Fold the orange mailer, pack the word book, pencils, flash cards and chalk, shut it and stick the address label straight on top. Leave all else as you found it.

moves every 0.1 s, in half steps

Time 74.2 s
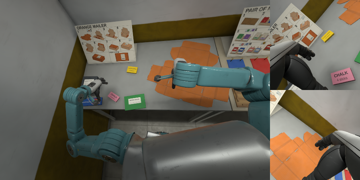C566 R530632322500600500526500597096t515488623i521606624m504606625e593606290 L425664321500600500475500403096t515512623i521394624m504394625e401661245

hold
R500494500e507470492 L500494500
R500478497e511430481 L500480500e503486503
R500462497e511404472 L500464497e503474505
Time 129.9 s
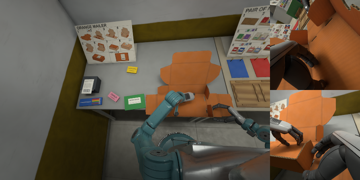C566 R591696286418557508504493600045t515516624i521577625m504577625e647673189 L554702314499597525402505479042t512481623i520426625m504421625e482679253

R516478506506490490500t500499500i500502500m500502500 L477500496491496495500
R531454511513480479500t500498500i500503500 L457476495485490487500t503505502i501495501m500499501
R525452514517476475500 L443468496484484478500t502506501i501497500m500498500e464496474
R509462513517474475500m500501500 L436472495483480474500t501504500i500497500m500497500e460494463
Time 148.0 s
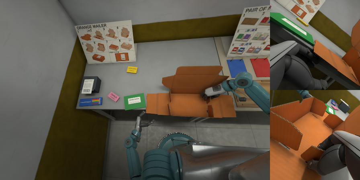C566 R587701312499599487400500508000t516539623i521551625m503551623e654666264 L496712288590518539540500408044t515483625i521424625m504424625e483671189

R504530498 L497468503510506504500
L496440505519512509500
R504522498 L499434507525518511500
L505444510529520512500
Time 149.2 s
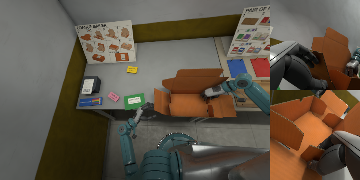C566 R587702312498599488400499508000t516539623i521551625m503551623e654667263 L503688292596525514497557418043t515483625i521424625m504424625e475675201

L528476511523510520500t500508500i500489500m500492500
L532478506515500529500t500513500i500482500m500487500
L536482502511494533500t500512500i500481499m500488500
L536484502508490533500t501501500i500493500m501500500
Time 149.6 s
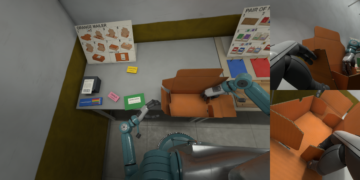C566 R587702312498599488400499508000t516539623i521551625m503551623e654667263 L509684292589543517484564425071t515495625i521406625m504411625e474674200

L541486498505486531500t501502500i500495499m500499500
L549488495505482525500t500507500i500492499m500494500
L559492493504478517500t500514500i500486498m500486500
L565496492501476511500t500503500i500495500m500496500e543486453
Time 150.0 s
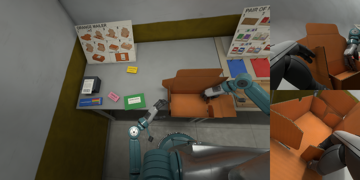C566 R587702312498599488400499508000t516539623i521551625m503551623e654667263 L520682292577556530484563424089t515504625i521395624m504403626e479671191

L566500497502482510500t500503499i500496499m500496499e517486468
L562504501505492510500t500502499m500497500e503492487
L538506501505498507500i501499500e503498497
L517502502t501502500i501501501
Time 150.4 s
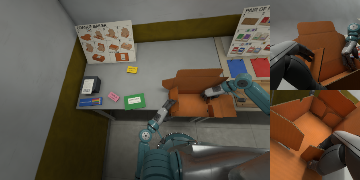C566 R587702312498599488400499508000t516539623i521550625m503551623e654667263 L530683291572559537485564425093t515506624i520394623m504401625e482669187

Lt500496501i501497499m500501500
Lt500491502i501501500m500503500
Lt500488501i501502500m500505500
Lt500489501m500505500
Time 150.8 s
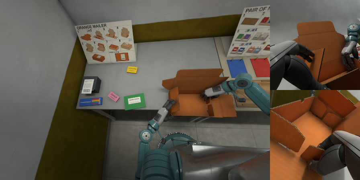C566 R587702312498599488400499508000t516539623i521550625m503551623e654667263 L530683291572559537485565425085t515499625i521395623m504403625e482669187

hold
Lt500494500i500503501m500504500
Lt500494500
L504504501503502503500
L510506498507506504500t500491500i500507503m501507500
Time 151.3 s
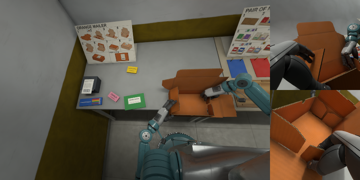C566 R587702312498599488400499508000t516539623i521550625m503551623e654667263 L530683291572559537485565426080t516495625i520396624m503405625e482669187

L511510499509512508500
L510510506509518511500m501507500
L512510510503522515500t500493499i501505501
L515510510492524522500t499498499i501501500
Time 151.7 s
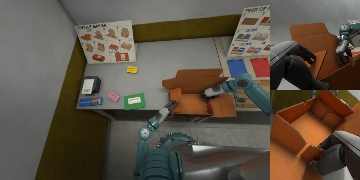C566 R587702312498599488400499508000t516539623i521550625m503551623e654667263 L532684291571562532472567431067t516489625i521403627m504410625e478671191

L516510509485524527500t499498499i500501500m500504500
L516510509481524528500t499497500i500502500m500505500
L516512509481522528500t499496500
L513512509478520529500t499495500i500503500m500505500
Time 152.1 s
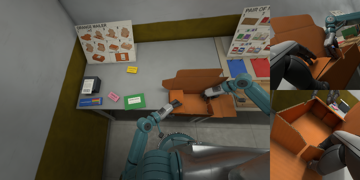C566 R587702312498599488400499508000t516539623i521550625m503551623e654667263 L535686292562578513449551431063t517488625i521405627m504414625e467673205

L511514509474514527500t499493499i500503500
L508518509472510526500t499493499i500503500m500504500
L502518507476508522500t498496500
L498514506486508517500t498502500i500503499m500500501
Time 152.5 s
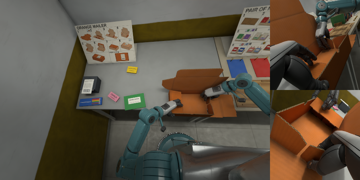C566 R587702312498599489400499508000t516539623i521550625m503551623e654667263 L535689292547588493436529429058t518485624i521409627m504416625e463674220

L493510502495510512500t497513501i500499499m500492501
L492508501501510508500t497509500i500504499m500498501
L490506502505512510500t498511499i500498499m500493500e493496515
L490506505508516512500t499504500i500499500e491496519
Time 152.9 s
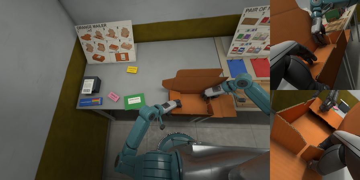C566 R587702312498599489400499508000t516539623i521550625m503551623e654667263 L534690292540591490429523434069t515495624i521411625m504410626e461674224

L491504511514522512500t500507500i500493500m500491500
L490504515516528512500t500501500i500499500m499497500
L493506518518528510500t500502500i500498500m499497500
L494506519518528507500t500499500i500501500m499497500
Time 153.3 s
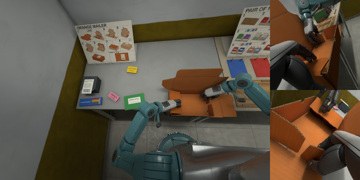C566 R587702312498599488400499508000t516539623i521550625m503551623e654667263 L531691294530595494416524451079t515500624i521407625m504403625e458672231

L497506519517528502500t500498500i500501500m499500500
L499506520515528497500t500492500i500505500m500504500
L500506521515530495500
L502506523514532493500t500494500i500504500m500505500
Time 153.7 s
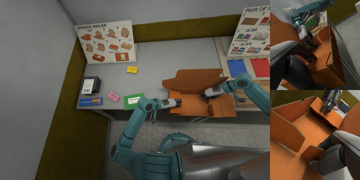C566 R587702312498599489400499508000t516539623i521550625m503551623e654667263 L531692298531595500408530473072t515494625i521410625m504404625e457670236

L500506521512534492500t500495500i500505500m500505500
L500506521511536491500t500495500i500506500m500505500
L500506518508532494500t500495500i500506500m500504500
L501508514506524500500t500496500i499507500m500504500
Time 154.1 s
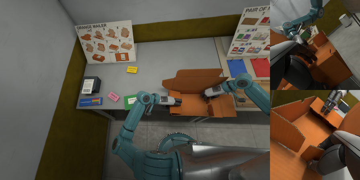C566 R587702312498599488400499508000t516539623i521551625m503551623e654667263 L531693302537593499407537499062t515489625i522413625m504409625e458670245

L501512508503514505500t500496500i499507500m500504500
L499514504502504510500t500496500i499507500m500504500
L497514503501500514500t500496500i500507500m500503500
L499514504500500516500t500496500i500507500m500503500
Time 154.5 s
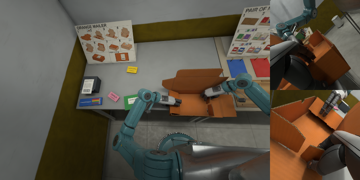C566 R587702312498599489400499508000t516539623i521550625m503551623e654667263 L531695302531595499405531506053t515484625i521417625m504414625e459670248

L499514504500500521500i500507500m500503500
L499512502501498527500t500497499i499507500m500504500
L499512502502498534500t500496499i500506500m500504500
L500512503503500537500i500506500m500504500
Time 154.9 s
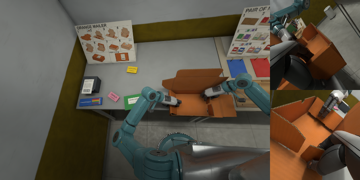C566 R587702312498599489400499508000t516539623i521551625m503551623e654667263 L530697302516599499401516505046t515481624i521422625m504418625e459668253

L497508503500500521500t500497500i500506500m500503500
L493502502500500497500t500497500m500503500
L487500502498500477500t500497500i500505499m500503500e491506471
L486500504498500466500i500506499
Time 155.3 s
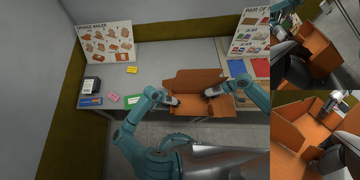C566 R587702312498599489400499508000t516539623i521551625m503551623e654667263 L529698303510599500401510506039t515476624i521423626m504422625e459668253

L487500502497500461500t500496500i500508499m500503500
L487500502498500459500t500495499i500509499
L487500502498500459500t501495499i499509499m500503499
L489500504498500459500t501494499i499510498m500504499
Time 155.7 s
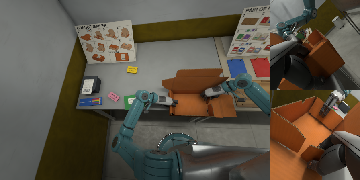C566 R587702312498599489400499508000t516539623i521551625m503551623e654667263 L528698302538593498408538505031t515472623i521426626m504424625e458670245

L492500503499500470500t501494499i500511498m500504499
L495500503499498486500t500495499i500511498m500504500
L495498503t500495499i500512498m500504500
Lt500494499i499512498m500505500
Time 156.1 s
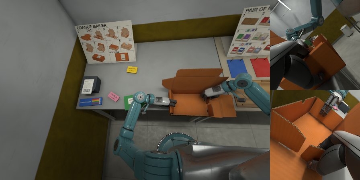C566 R587702312498599489400499508000t516539623i521551625m503551623e654667263 L528698303549587498413550505022t516466622i521430625m504428625e460672243

Lt500493498i500512497m500505499
Lt501492498i500513497m500506499
Lt501491497i500514496
Lt501491497i499514496m500505498
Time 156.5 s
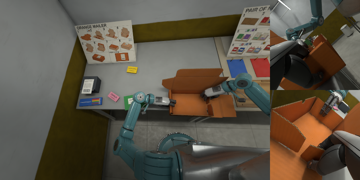C566 R587702312498599489400499508000t516539623i521551625m503551623e654667263 L528698303549587498413549505016t516464622i521433625m504431625e459672243

L497498503500500506500t501489496i499515496m500506498
L500500503501500517500t501488496i499515496
L502500501502500523500t501487496i499515496
L502500501502500525500t501486495i500515496m500505499
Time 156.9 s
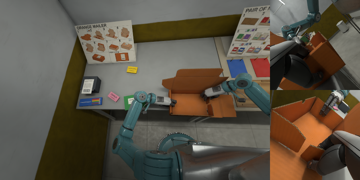C566 R587702312498599489400499508000t516539623i521551625m503551623e654667263 L528698303540592498409540505013t516463622i521435625m504433624e458670245

L503502503501500527500t502485494i500516495m500505499
L503504503501500527500t502483493i500517495m500506499
L503506503502500525500t502482493
L503506503502500525500t502481492i499517495m500505499
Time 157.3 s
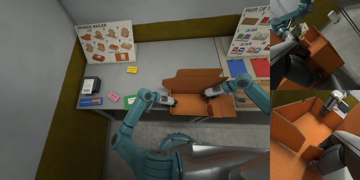C566 R587702312498599489400499508000t516539623i521551625m503551623e654667263 L528698303522597499403522506010t516462622i522437625m504436624e457668249

L502506501501500520500t502479491i498517494m500505499
Lt502478490i498518493m500506498
Lt502476489i499518493
hold
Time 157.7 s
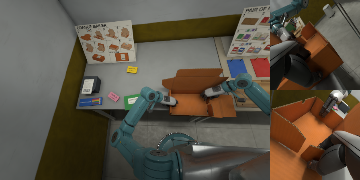C566 R587702312498599489400499508000t516539623i521551625m503551623e654667263 L528698302514599500401514506008t516462622i521439625m504437624e457667252

Lt503475488i499519493
Lt503477489
Lt502483493i499514496m500503500
Lt501489496i500511497m500501500
L499506504t501492498i500508498m500500501
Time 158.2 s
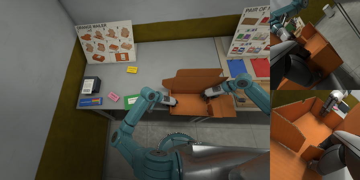C566 R587702312498599489400499508000t516539623i521551625m503551623e654667263 L528698302514599500401514506009t516462622i521438625m504437624e457667252

Lt500495498i500507498m500499500
Lt500496499i500506499m500499501
Lt500497499i500505499
Lt500498500i500505499
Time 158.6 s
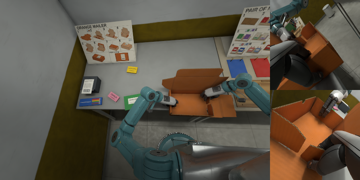C566 R587702312498599489400499508000t516539623i521551625m503551623e654667263 L528698303514599500401514506012t516463623i521436626m504435625e457667252

R504514498
R504502498t503529486i498478489m502491496 Li500505499
R504496498t501514495i499490496m501496499 Lt499499499
R503494500t501500500i500500499m500499500 Lm500500499
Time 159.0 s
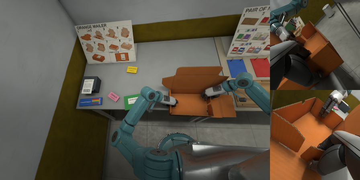C566 R588701312499599488400500508000t516539624i521551625m503552624e654666263 L528698303514599500401514506013t516463623i521436626m504435625e457667252

R501472496500502503500t500499500i500501500m500500499
R499440492509506508500t501499500i500502500m499501499
R495414488517512514500t500499499i500502500m499501499 Lt500498500i499504499m500501500
R488404487520514520500t500497499i500504499m499503499
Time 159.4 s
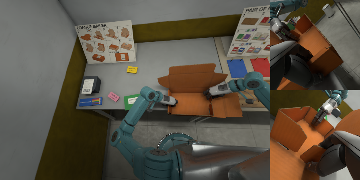C566 R587690310493600494401493513002t516536624i521553625m502554624e658665261 L528698303513599500401513506014t515466623i521438626m504435625e457667252

R457426495516510522500t500490500i500512500m500511500 Li500503499
R419466504509502521500t500486501i500515501m501517501 Lt501496499
R395492512504498520500i500512501m501512502
R389500515504496520500t500496500m502506501 Lt501496499m500501500
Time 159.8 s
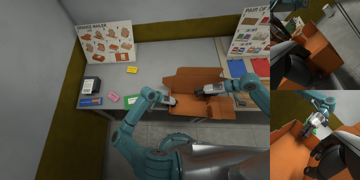C566 R569680311476597503404476515031t516523624i521568626m503569625e652668263 L528698303514599500401514506014t515465623i521437626m504435625e457667252

R389500515504496520500
R390500514503496518500
R389506512503498515500e432502523
R390516511502498513500e435496523
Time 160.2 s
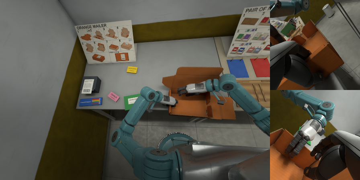C566 R545681314465594504407465512031t516524624i521569626m504570625e637670268 L528698303514599500401514506014t515465623i521437626m504435625e457667252

R420528507
R458540503
R486540501
R500534500
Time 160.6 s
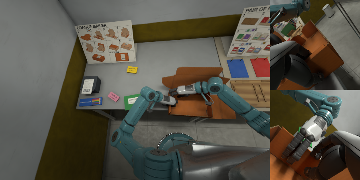C566 R537687315463593504408463511030t516524624i521568625m504569625e629671269 L528698303514599500401514506014t515465624i521437626m504435625e457667252

R503528500
R503526500
R501518498m500501501
hold
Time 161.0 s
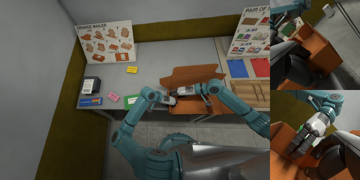C566 R537690315462592505408461511031t516524624i521569626m504570625e630672267 L528698303514599500401514506014t516466624i521437626m504436625e457667251

R500512500
hold
Rm500498501
R500504500 Lt501489496i499506498m500502499
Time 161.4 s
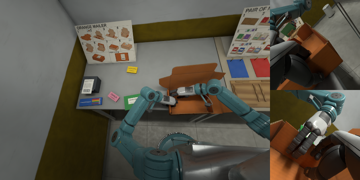C566 R537692315462592505408462511030t516524624i521569626m504568626e630672267 L528698303514599500401514506014t516466624i521437626m504436625e457667251

R500480500 Lt502477491i499513496m500506498
R499460502500498500500 Lt503468484i499521492m500510496
R492454503500492500500m500501500 Lt503470484i499523490
R485462505500488500500m500501499 Lt503472485i499524490m501508497
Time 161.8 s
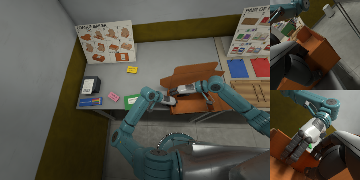C566 R536684315462593503408462508030t516524624i521569626m504569626e629670270 L528698303514599500401514506004t517458621i520439625m504440624e457667251

R489480504 Lm501508497
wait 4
R500500500
hold
L501500498
R501500498
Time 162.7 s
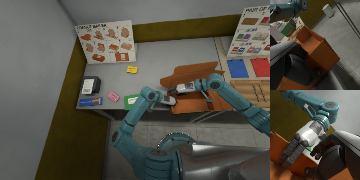C566 R535682316462593502408462506030t516524624i521569626m504570625e628668272 L528698303514599500401514506002t516458621i516440625m504440624e457667251

L500500497
hold
Lt503473486i503524490
hold
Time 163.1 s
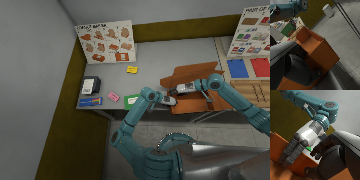C566 R535682316462593503408462506030t516524624i521569626m504570625e628668272 L528698303514599500401514506002t516458621i518440625m504440624e457667251

R499500502500496500500
R499506504500482500500 Lt501473485i498523490
R498512506500472500500 Li497521491m500509496
R497518503500480500500 L502504501
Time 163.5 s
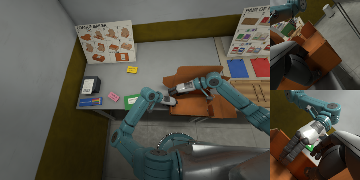C566 R535684316462593498407462496030t516524624i521569626m504570625e626666274 L528698303514599500401514506003t515458622i520440625m504439624e457667251

R499524502500492500500 Li500522490
R501528498 L501504498i493520491
R501524498
R503528500500500497500 L500502500
